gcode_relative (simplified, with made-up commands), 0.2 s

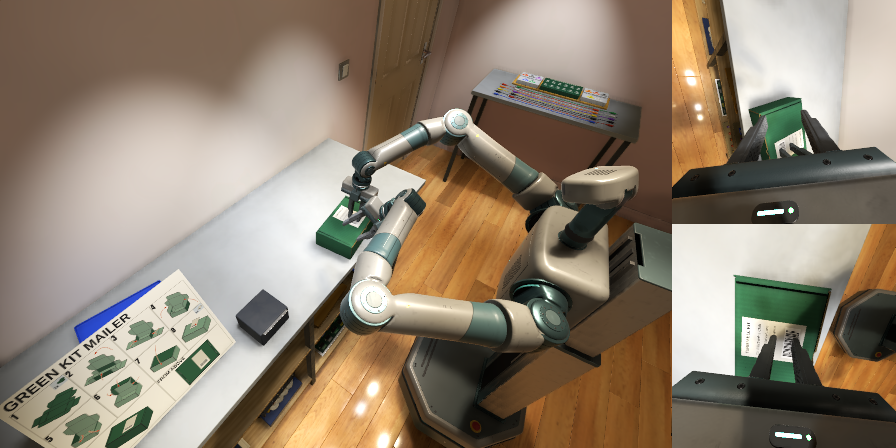R 695 -23 946, 6 0 -100, -100 -1 -6, 28. L 630 124 1040, 62 0 -78, 78 1 62, 63. Base. Camera 338 799 1845, 32 -60 -73, -86 -51 4

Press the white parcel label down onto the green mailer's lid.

T1 G91 G1 X0.3 Y-0.3 Z4.2 A0.0 B0.0 C0.0 S28.6
T2 G91 G1 X-0.1 Y-0.4 Z-0.5 A-0.3 B0.0 C-0.2 S69.7
